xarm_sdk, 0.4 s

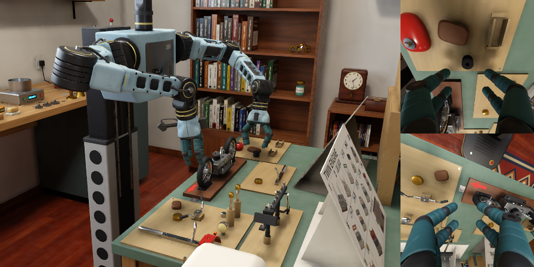R 337 -210 948, 11 20 -97, -35 93 15, 33, tips 19 -24 131, 19 25 131, -19 24 131, -19 -24 131. L 403 235 870, 0 -20 -98, 100 0 0, 59, tips 19 37 131, 19 -38 131, -19 -37 131, -19 37 131. Base. Camera 803 -1242 1370, -38 88 -29, 91 40 2
right.set_servo_cartesian([337.5, -210.0, 948.3, 171.0, 9.9, -161.1])
right.set_gripper_position(249)
right.move_thumb(18.6, -24.3, 130.6)
right.move_index(18.6, 24.7, 130.9)
right.move_middle(-18.6, 24.3, 131.0)
right.move_ring(-18.6, -24.4, 131.0)
left.set_servo_cartesian([403.1, 234.7, 869.9, 179.7, 11.8, 89.8])
left.set_gripper_position(447)
left.move_thumb(18.6, 37.4, 131.3)
left.move_index(18.6, -37.5, 131.4)
left.move_middle(-18.6, -37.2, 131.0)
left.move_ring(-18.6, 36.9, 131.4)
base.move(0.0, 0.0, 0.0)

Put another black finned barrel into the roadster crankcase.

right.set_servo_cartesian([328.6, -313.9, 900.0, 177.6, -2.3, -176.1])
right.set_gripper_position(250)
right.move_thumb(18.6, -24.2, 130.5)
right.move_index(18.6, 25.4, 130.9)
right.move_middle(-18.6, 23.9, 131.1)
right.move_ring(-18.6, -23.9, 131.2)
left.set_servo_cartesian([403.2, 234.5, 869.9, 179.8, 11.8, 89.8])
left.set_gripper_position(450)
left.move_thumb(18.6, 38.2, 131.1)
left.move_middle(-18.6, -38.2, 131.0)
left.move_ring(-18.6, 37.4, 131.3)
base.move(0.1, -0.1, 0.0)
